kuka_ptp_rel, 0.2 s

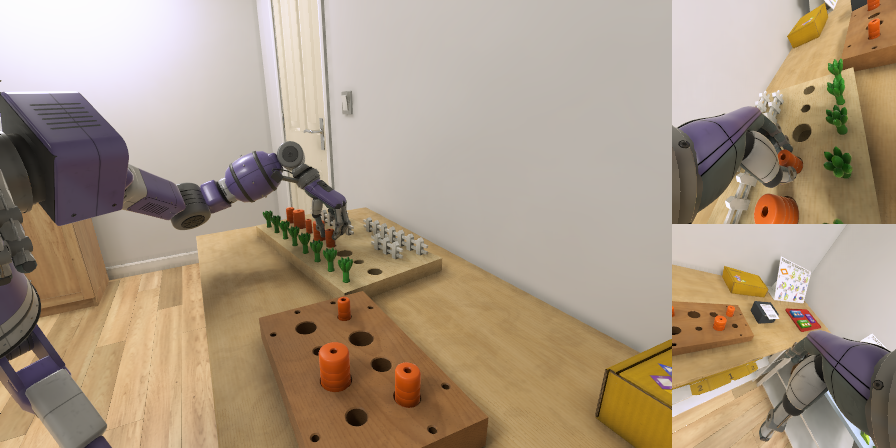R joints 156 20 -80 132 -88 100 -69, 355 16 282, 0 0 -100, 100 0 0, 96, tips 15 -12 123, 21 106 124, 4 106 125, -13 107 122. L joints -1 50 72 89 74 -82 -31, 276 654 69, 0 0 -100, -99 -17 0, 20, tips 15 -27 124, 24 -62 126, 6 -62 125, -10 -40 66. Torso joints 312. Base. Camera 781 -59 391, -53 78 -32, 84 55 -5

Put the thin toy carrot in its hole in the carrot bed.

L: PTP_REL {A1 0.00, A2 0.04, A3 0.04, A4 0.00, A5 0.01, A6 -0.05, A7 0.03}
L: GRIP(2.4)
L: SET_thumb({thumb_x 0.4, thumb_y -6.1, thumb_z -1.3})
L: SET_middle({middle_x 0.0, middle_y 2.9, middle_z -1.4})
L: SET_ring({ring_x 0.0, ring_y 0.0, ring_z -3.8})
